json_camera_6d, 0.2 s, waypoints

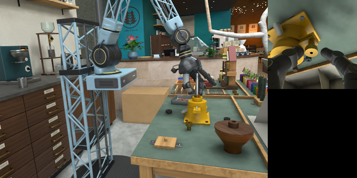R 305 17 967, 29 96 0, 74 -22 63, 34, tips 0 -29 175, 30 124 158, 0 27 178, -30 124 157. Camera 349, -6 -98 -21
{"arm": {"position": [0.305, 0.017, 0.967], "rotation": [-0.602, 0.186, 0.776, 0.744, -0.222, 0.631], "gripper": 0.034, "thumb": [0.000, -0.029, 0.175], "index": [0.030, 0.124, 0.158], "middle": [0.000, 0.027, 0.178], "ring": [-0.030, 0.124, 0.157]}}

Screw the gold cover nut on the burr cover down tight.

{"arm": {"position": [0.305, 0.019, 0.968], "rotation": [-0.596, 0.179, 0.782, 0.749, -0.227, 0.623], "gripper": 0.032, "thumb": [0.000, -0.028, 0.176], "index": [0.030, 0.124, 0.158], "middle": [0.000, 0.025, 0.178], "ring": [-0.030, 0.125, 0.157]}}
